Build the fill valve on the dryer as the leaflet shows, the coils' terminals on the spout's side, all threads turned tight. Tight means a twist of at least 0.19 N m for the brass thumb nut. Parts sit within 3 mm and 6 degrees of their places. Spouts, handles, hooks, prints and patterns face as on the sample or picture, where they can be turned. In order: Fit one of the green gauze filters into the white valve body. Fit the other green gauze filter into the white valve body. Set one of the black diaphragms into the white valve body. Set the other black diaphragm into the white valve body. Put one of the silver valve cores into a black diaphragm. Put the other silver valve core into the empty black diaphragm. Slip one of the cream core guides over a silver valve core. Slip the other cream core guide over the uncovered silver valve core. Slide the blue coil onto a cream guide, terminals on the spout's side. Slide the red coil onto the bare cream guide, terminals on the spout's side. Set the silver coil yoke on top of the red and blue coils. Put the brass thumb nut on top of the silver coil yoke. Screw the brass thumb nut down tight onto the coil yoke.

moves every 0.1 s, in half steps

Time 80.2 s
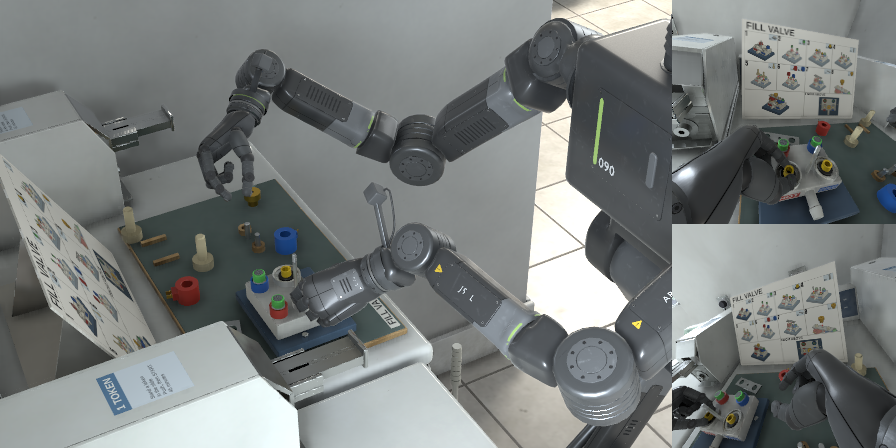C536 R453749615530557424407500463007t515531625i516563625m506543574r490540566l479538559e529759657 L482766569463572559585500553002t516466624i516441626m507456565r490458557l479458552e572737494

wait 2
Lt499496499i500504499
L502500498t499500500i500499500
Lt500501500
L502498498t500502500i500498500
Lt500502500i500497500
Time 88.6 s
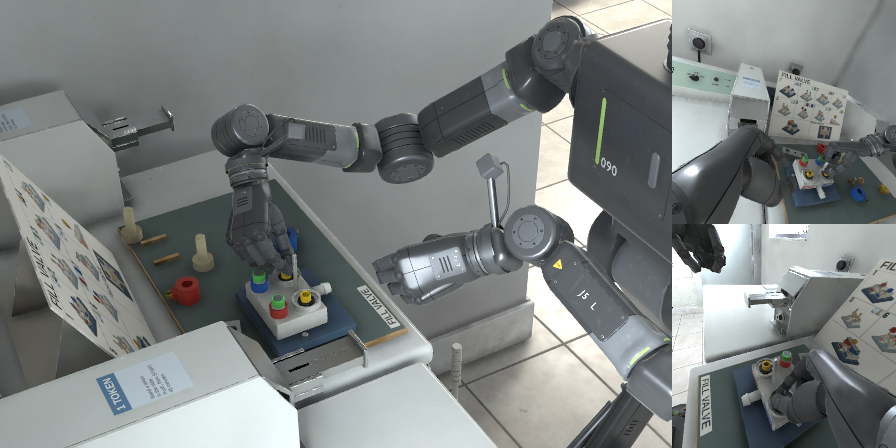C536 R474764585545588484469498405000t518540624i517552625m506544568r490541560l479540554e520752648 L512731545457557569585501553006t515469624i515437626m506457574r490460566l479461559e599726464

Rt498505499i500498499
Rt497505498i500497499m500500499r500501499l500501499
Rt497506498m500501498r500501498
Rl500501498
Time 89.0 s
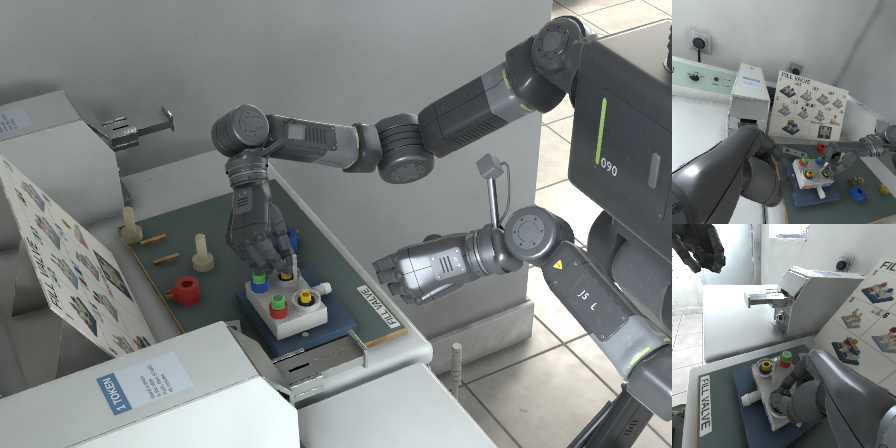C536 R473764585545588483469498405000t519540624i517551624m506544567r490542559l478541554e520752648 L512731545457557569585500553006t515469624i515437626m506457574r490460566l479461559e599726464

Rm500501498r500501498
R501514504t497505498i500498499m501500500r500500499l501500500
R501506504t496500499i499503500m500500502r500500502l500500502
R501500504t496494500i498508501m500499507r500497504l501498505
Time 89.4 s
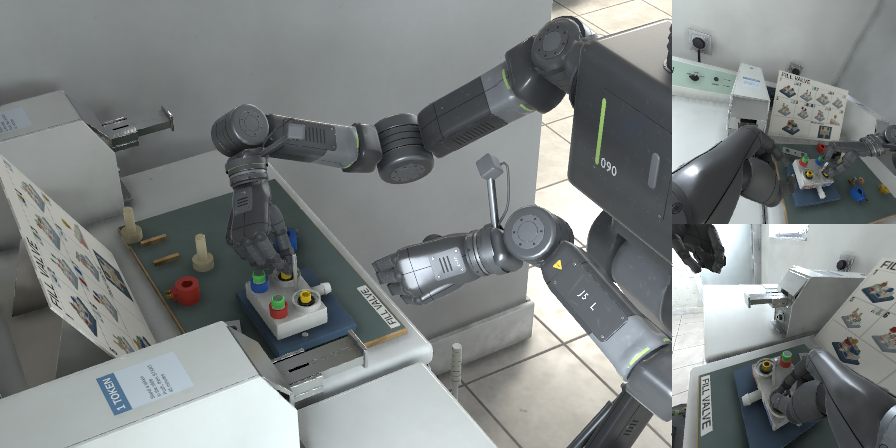C536 R474764585545588484469499405000t518540623i517552624m506545567r490542559l479541554e520752648 L512731545457557569585500553006t515469624i515437626m506457574r490460566l479461559e599726464

R500500502t497492501i499510502m500499504r500498506l500499503
R500500502t497492501i499510502m500500503l500499502
Rt497493501i499507501m500500502r500501503l500500502
Rr500500502
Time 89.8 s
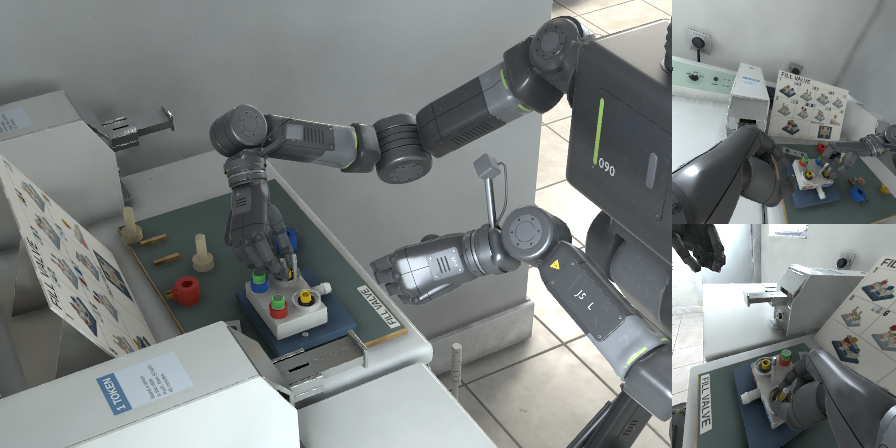C536 R473765585545588485469499405007t515532624i516563626m506544572r490540565l479540557e520752648 L511731545457558569585500553006t515469624i515437626m506457574r490460566l479461559e599726464

Rt500499500i499500500m500500502
Rt500501500i500499500m500500502l500500501
Rt500501500i500498500l500500501
hold
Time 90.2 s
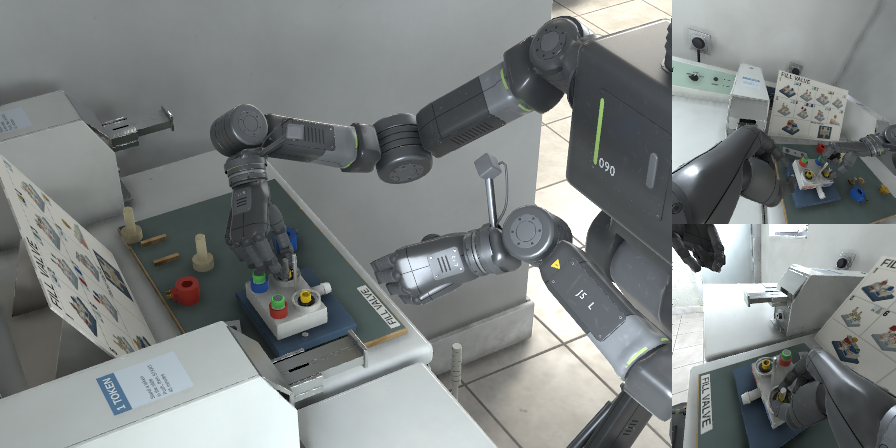C536 R473765585545588485469499405006t515532624i515562626m506544574r490540566l478540559e520752648 L511731545457558569585500553006t515469624i515437626m506457574r490460566l479461559e599726464

hold
R502482498t500499500i500501500l500499501
R502466500500500502500
R501444504501502506500
R499434514504506511500
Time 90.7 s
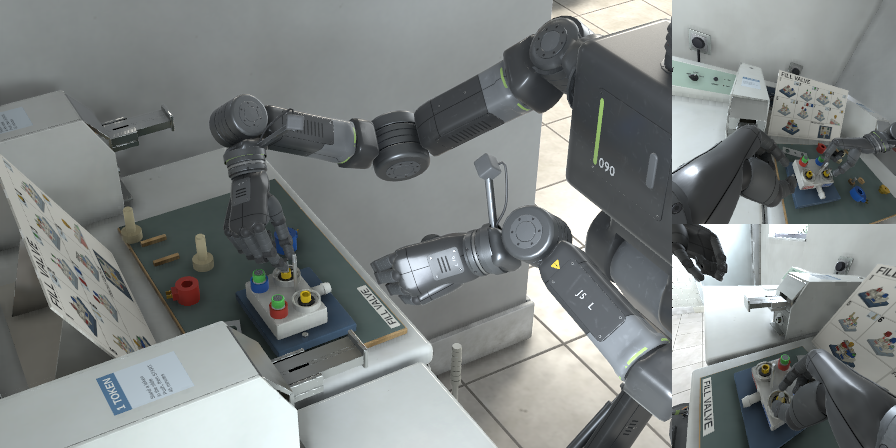C536 R473759586544589484469499405007t515531624i515562626m506544574r490540566l478539560e519750648 L511731545457558569585500553006t515469624i515437626m506457574r490460566l479461559e599726464

R489440539507508514500e487466540
R480462563507508514500e495466560
R474496580507510516500
R470524588507510516500
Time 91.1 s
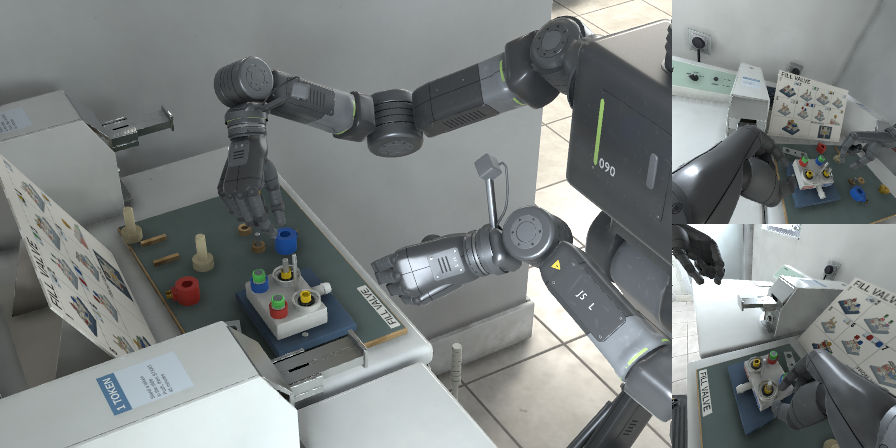C536 R469752597533593486463500407007t514531624i515562626m506544574r490540566l478539560e518745658 L512731545457558570585500553006t515469624i515437626m506457574r490460566l479461559e599726464

R470542588509510516500
R470544588509510516500
R472542582509510516500
R474538572507508516500
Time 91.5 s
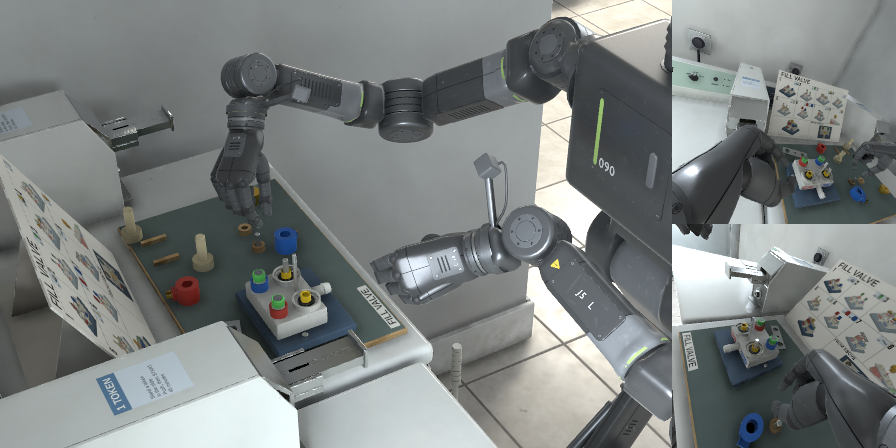C536 R462761615522597490456500410007t514531624i515562626m506544574r490540566l478539560e524746669 L511731545457558569585500553006t515469624i515437626m506457574r490460566l479461559e599726464

R482528553506506511500
R490518537504504509500
R496508518
hold
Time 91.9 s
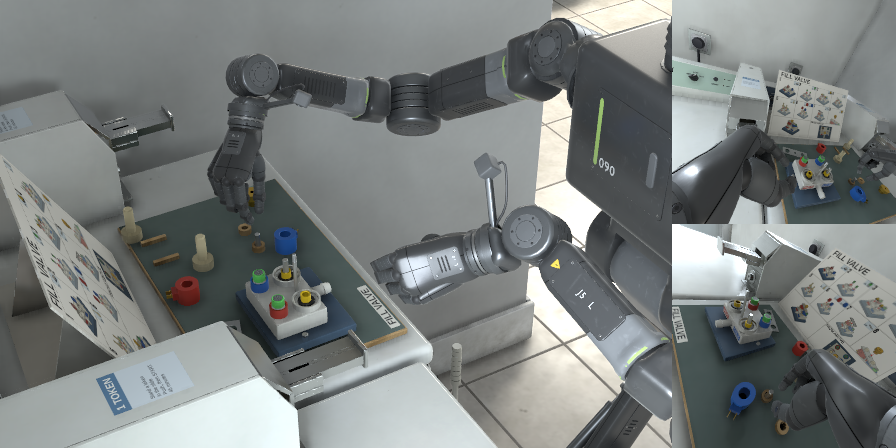C536 R459766623515598492454500411007t514531624i515562626m506544574r490540566l478539560e527746674 L511731545457558569585500553006t515469624i515437626m506457574r490460566l479461559e599726464

hold
hold
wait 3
R505510489
R504524480500502500500
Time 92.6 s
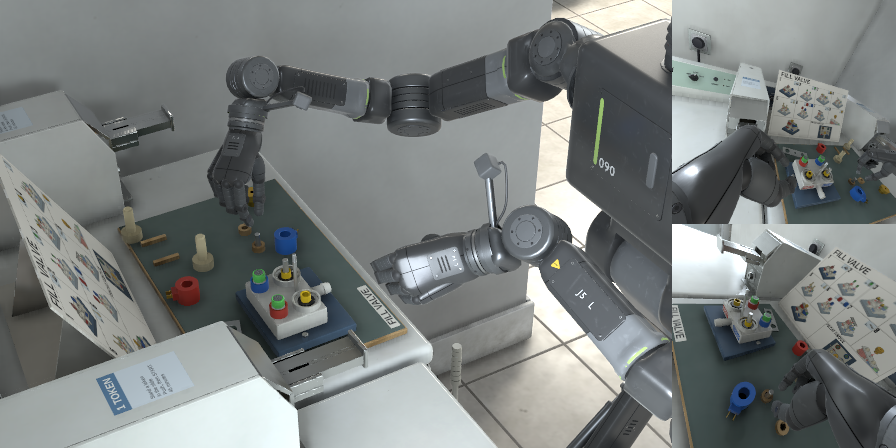C536 R459767622515598492453500412007t514531624i515562626m506544574r490540566l478539560e527746673 L511731545457558569585500553006t515469624i515437626m506457574r490460566l479461559e599726464

R507532477
R508532483
R508528490
R507522495
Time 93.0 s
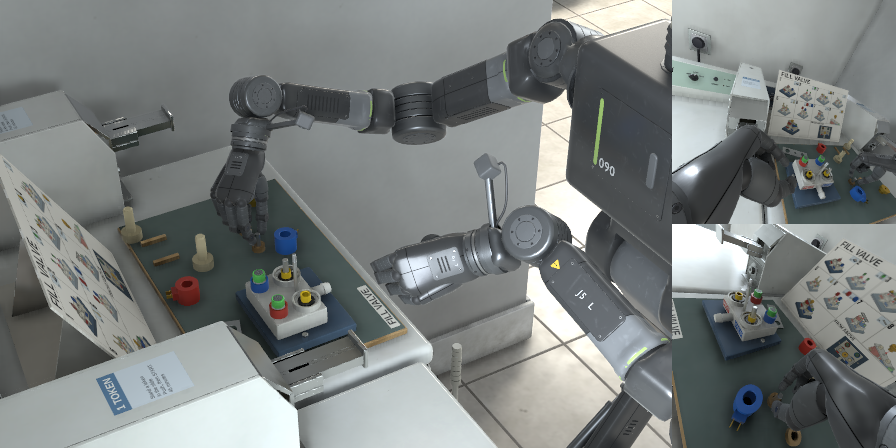C536 R459774619516598492453500412007t514531624i515562626m506544574r490540566l478539560e529750672 L511731545457558569585500553006t515469624i515437626m506457574r490460566l479461559e599726464

R504512499
hold
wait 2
Rt501505500i501494500
R502498498
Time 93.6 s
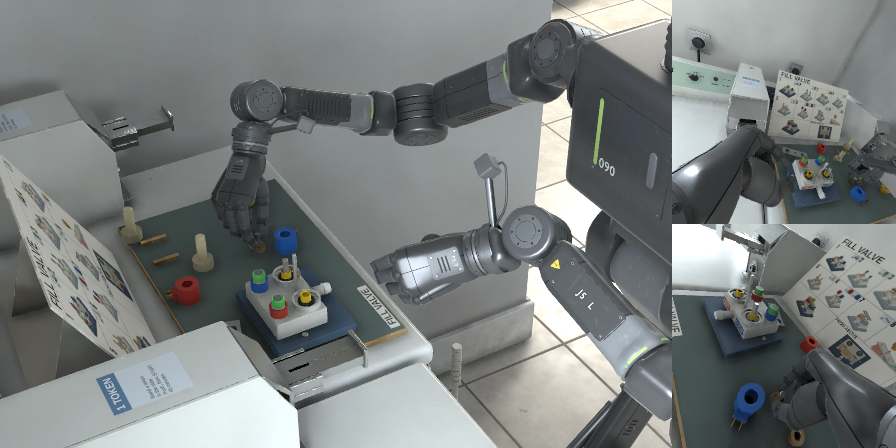C536 R460775619515598492453500412006t515532624i516561626m506544574r490540566l478539560e530750672 L511731545457558569585500553006t515469624i515437626m506457574r490460566l479461559e599726464

R502500498t500505500i500493500
Rt500505500i500494500
R504500499t500502499i500497499
Rt500506498i501493497m500499498r500501499l501501498
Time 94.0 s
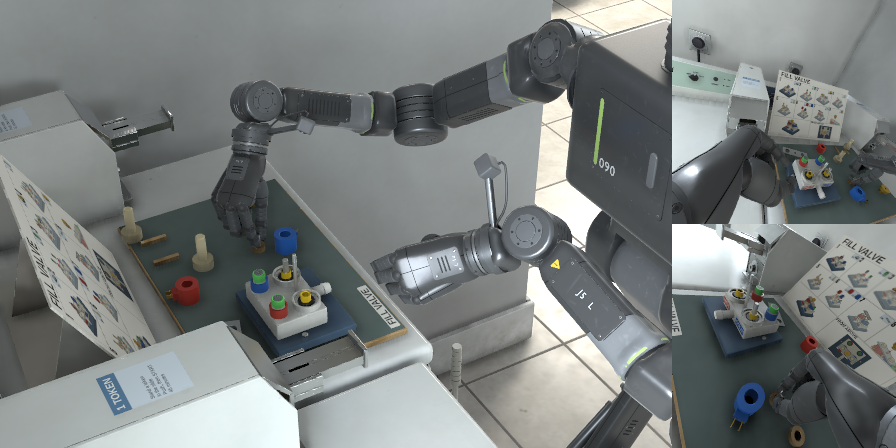C536 R460775619515598492453500412000t515536625i516556627m506544574r490540566l478539560e530750672 L511731545457558569585500553006t515469624i515437626m506457574r490460566l479461559e599726464

Rt501507497i502492496m500500497r500500497
R502496500t501509497i501495497m500500497l501500497
R502482498m500500497r500500497l500500497
R505464495t501507498i501493497m500500497r500500497
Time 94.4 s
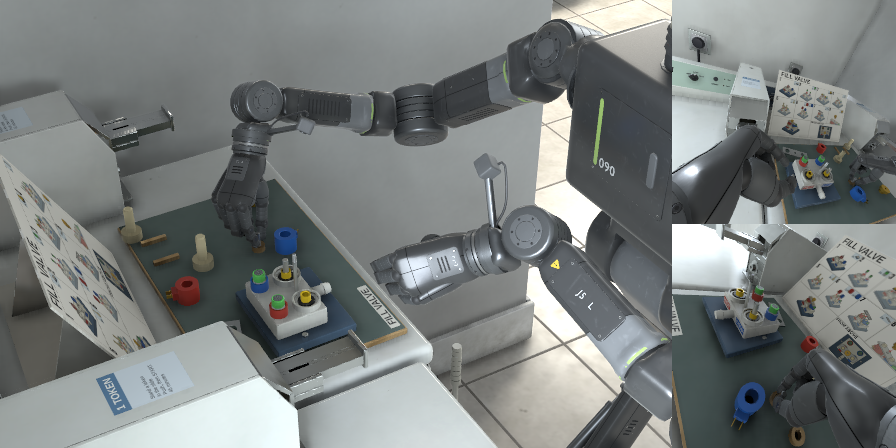C536 R460775619516598492453500412000t515537624i516556626m506544571r491540563l479539557e530750672 L511731545457558569585500553006t515469624i515437626m506457574r490460566l479461559e599726464

R513446476m500500497l500500498
R523436454t501506499m500500497r500500497l500501498
R532430431
R536428420m500500497r499501498l500501498
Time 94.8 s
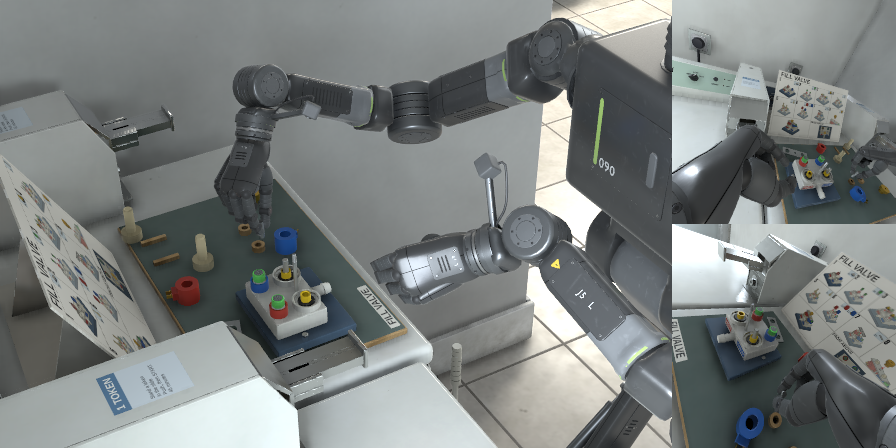C536 R463763612515598492453500412000t515536624i516556626m506544567r491540559l479540554e527748670 L511731545457558569585500553006t515469624i515437626m506457574r490460566l479461559e599726464

R540430415
R539430416
R539430416m500500499r500501499l500501499
R539432416
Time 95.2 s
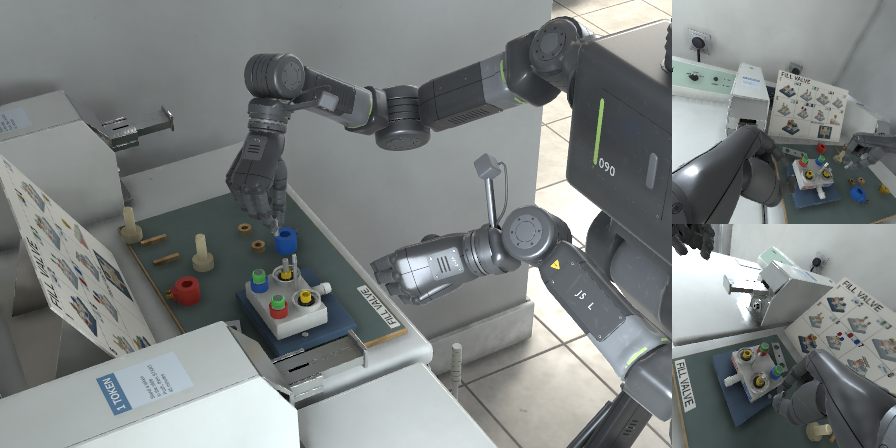C536 R470750595515598492453500412000t515537624i516556626m507544565r490541558l478541553e520746662 L511731545457558569585500553006t515469624i515437626m506457574r490460566l479461559e599726464

R542440413
R542458413
R539492418
R534528430
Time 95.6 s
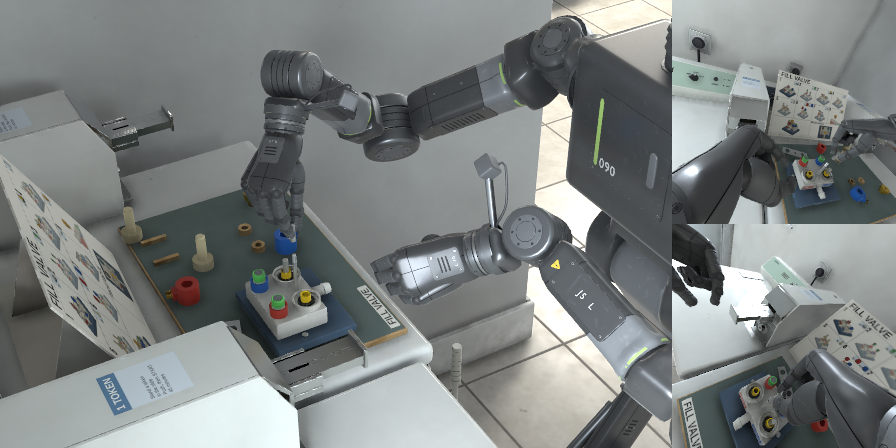C536 R478742577515598492453500412000t515537624i516556626m507544565r490541558l478542552e515744650 L511731545457558569585500553006t515469624i515437626m506457574r490460566l479461559e599726464

R525556452
R514570474e526540493
R506562491e526536502
R502544498
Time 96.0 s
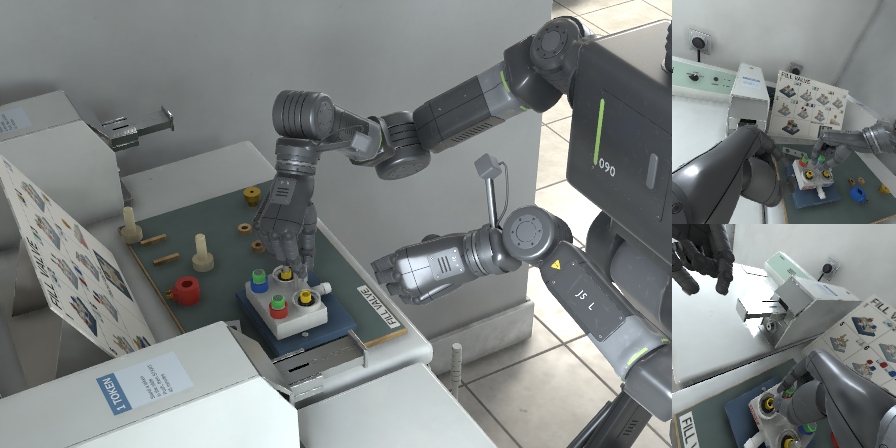C536 R481754570516598492453500412000t515537624i516556626m507544565r490541558l478542552e520751648 L512731545457558569585500553006t515469624i515437626m506457574r490460566l479461559e599726464

R502520500
R502508500
hold
R502498500
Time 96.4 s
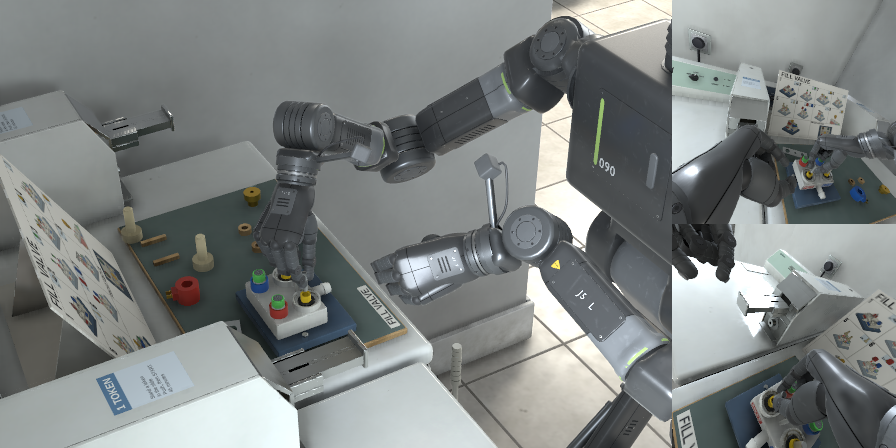C536 R481757570515598492453500412000t515537624i516556626m507544565r490541558l478542552e521753649 L511731545457558569585500553006t515469624i515437626m506457574r490460566l479461559e599726464

hold
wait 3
R502504498504500501500
R503512497508500502500
R503518497508500502500
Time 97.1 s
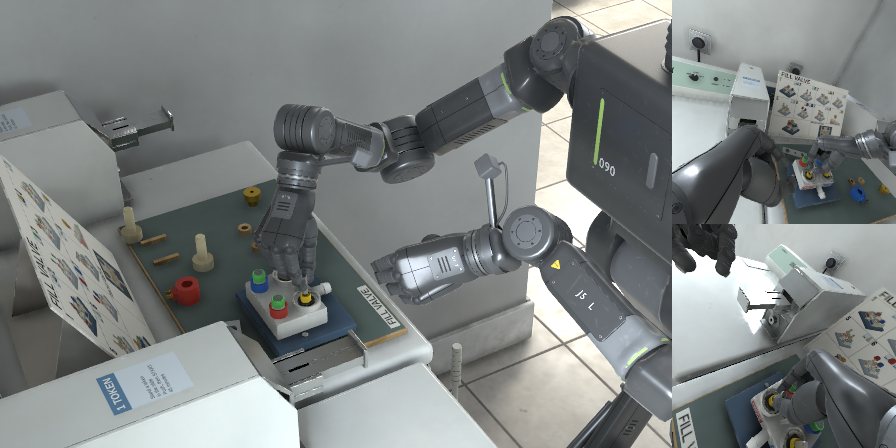C536 R481759570515599495453503412000t515537624i516556626m507544565r490541558l478542552e521753648 L512731545457558569585500553006t515469624i515437626m506457574r490460566l479461559e599726464

R504522499
R504524501
R502524500
R502524500
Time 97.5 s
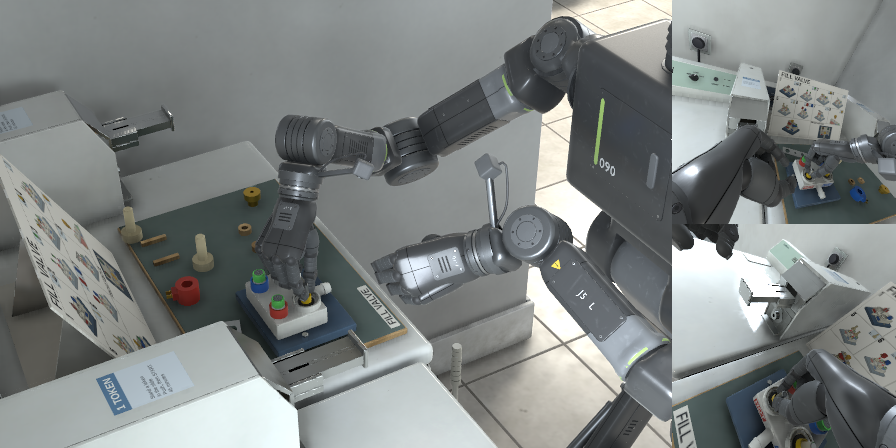C536 R481764570514599496453503412000t516536625i516555625m507544565r490541558l478542552e522754649 L512731545457558569585500553006t515469624i515437626m506457574r490460566l479461559e599726464

R502524500
R502522502t499507497i501495498r500501500
R502522502
Rt499507498i501494499
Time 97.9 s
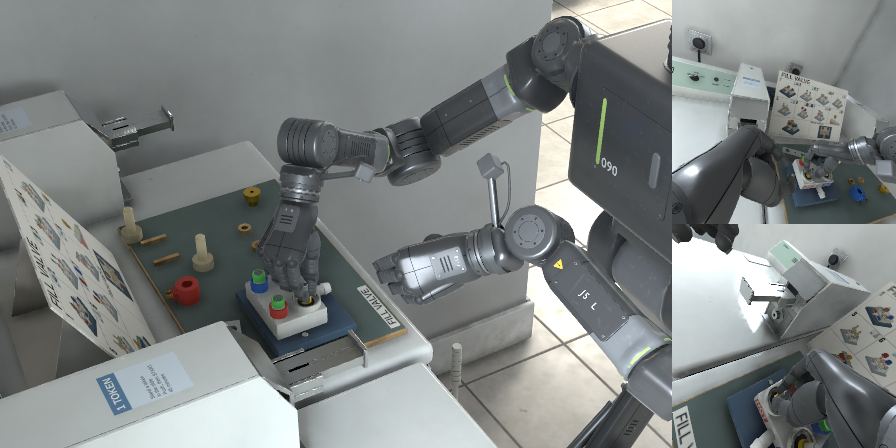C536 R481764570514599495453502412000t517536624i517555625m507544565r490542558l478542552e523755649 L512731545457557569585501553006t515469624i515437626m506457574r490460566l479461559e599726464

hold
hold
hold
hold
R499510504t499504499i500497499
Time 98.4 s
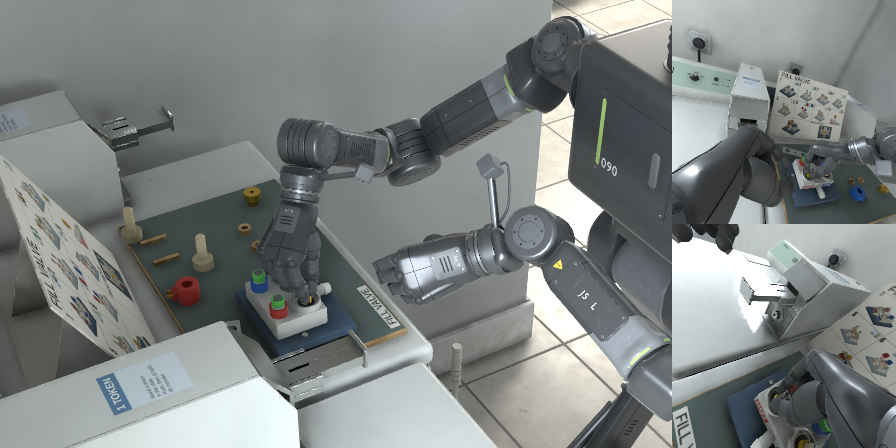C536 R481764569514599495453502412000t517535625i517555626m507544565r490542558l478542552e523755649 L512731545457557569585501553006t515469624i515437626m506457574r490460566l479461559e599726464

R499502504t500501500i500499500
R499500504t500499500i500501500
Rt500498500
Rt500498500i500502500
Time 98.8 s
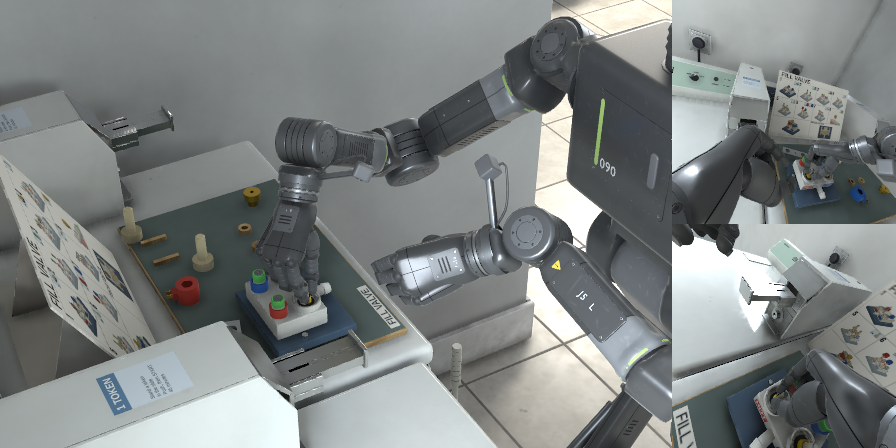C536 R481764570515599496453503412001t518534625i517557626m507544565r490542558l478542552e522754649 L512731545457557570585500553006t515469624i515437626m506457574r490460566l479461559e599726464

R502500502t499497500i499503500
Rt499496500i500503499
Rt499496500i500503499
Rt500499500
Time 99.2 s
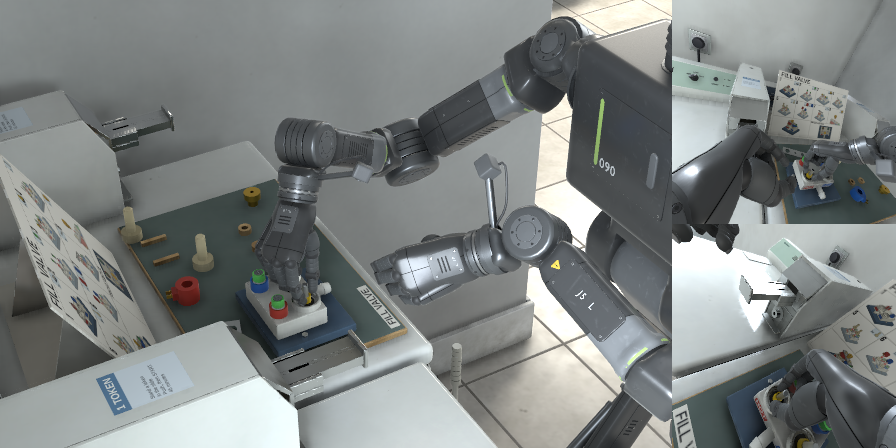C536 R481765570515599496453503412007t517530625i517560625m507544565r490542558l478542552e522754649 L511731545457558569585500553006t515469624i515437626m506457574r490460566l479461559e599726464

Rt499502500m500500501r500499501l500499501
R504496501t499499500i499505500m500500502r500499502
R504484501t499498500i499505500r500498503l500500503
R502468500498502498500t499497500m500498504r500498504l501499504
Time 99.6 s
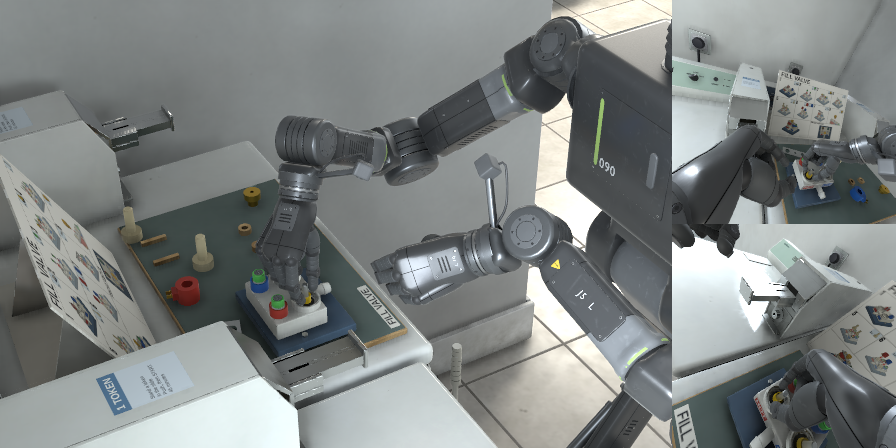C536 R481763570515599496453503412011t516529625i516565625m507544567r490541560l478541554e522754649 L512731545457558569585500553006t515469624i515437626m506457574r490460566l479461559e599726464

R500452502493508496500i499502500m500498505l500500503
R499442506487516493500r500500502
R493432515484524490500r500500502l500500502
R487428524480526487500m500500502r500500502
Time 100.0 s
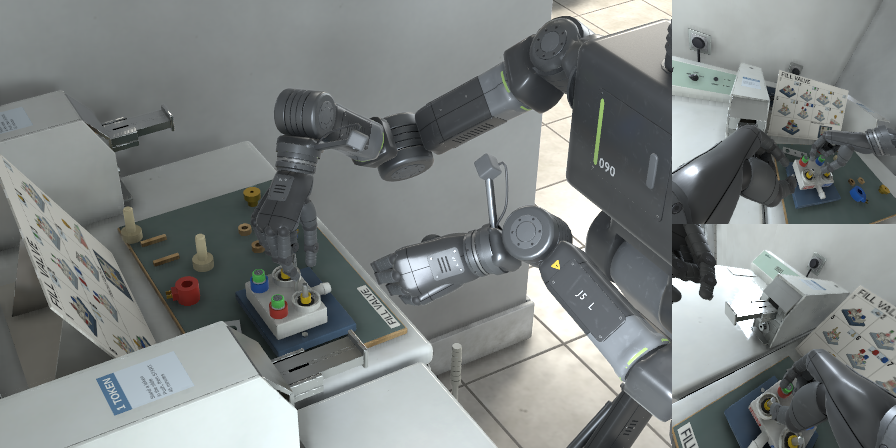C536 R480751571519597485442498419011t516528625i515567625m507542571r490540563l478540557e520752649 L512731545457558569585500553006t515469624i515437626m506457574r490460566l479461559e599726464

R476438536478528487500m500501502r500500502
R465454547478528487500r500500502
R456478558480528487500r500501502l501499501
R453496563480528487500m500501501
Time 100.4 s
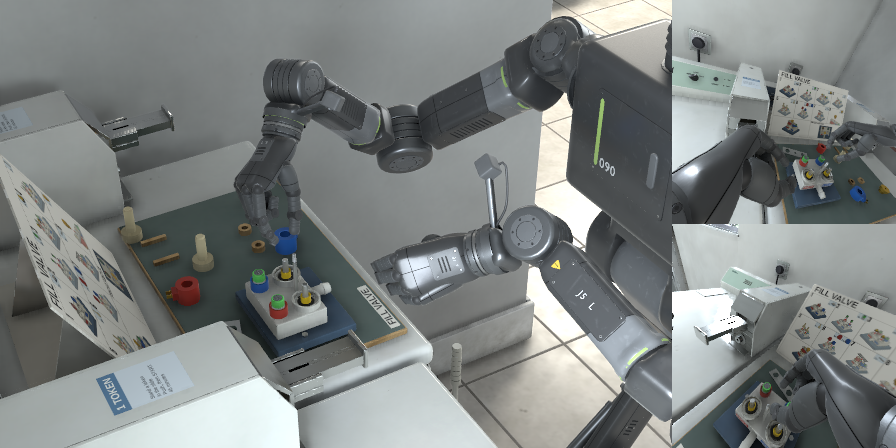C536 R472743581523591466427493432012t516528625i515567625m507543573r490540566l479540559e521751654 L512731545457558569585500553006t515469624i515437626m506457574r490460566l479461559e599726464

R453514563478528489500
R453526563478528489500e535528526
R456532562480528489500
R456534560480528487500
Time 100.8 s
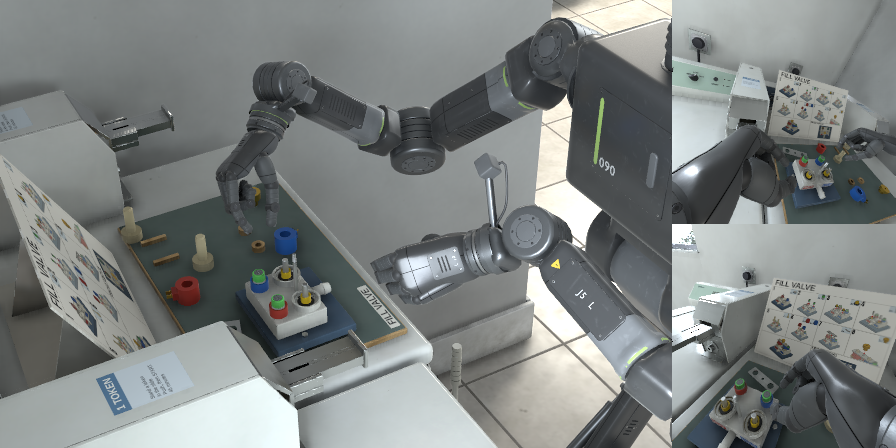C536 R462748593521583448414490449012t516528625i515567625m507543574r490540566l479539559e528756660 L511731545457558569585500553006t515469624i515437626m506457574r490460566l479461559e599726464

R458534558480528487500
R458534558480530487500
R458534558480530489500
R458534558478528489500
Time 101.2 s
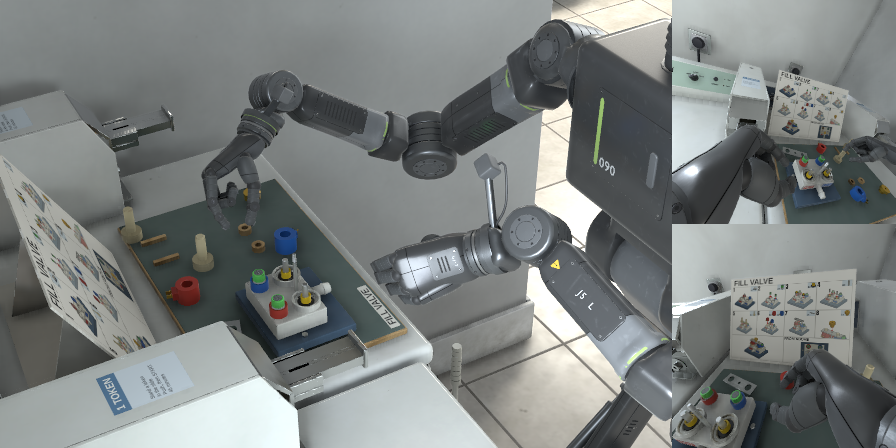C536 R453755605516572433405492469012t516528625i515567625m507543574r490540566l479539559e533760663 L511731545457558569585500553006t515469624i515437626m506457574r490460566l479461559e599726464

R459534556478528489500
R459534556480528487500
R462530553482526490500
R465526547484524490500
